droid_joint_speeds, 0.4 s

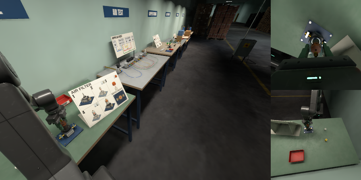R joints 4 33 94 0 54 131, 506 -94 109, 0 0 -100, 72 -70 0, 47. Torso joints 479. Base. Camera -113 -68 677, 51 -63 -58, -77 -63 0

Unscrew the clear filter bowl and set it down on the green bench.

[0.00, -0.01, 0.00, -0.01, 0.00, -1.99, 0.66, 0.000, 0.000, 0.000, 0.000]
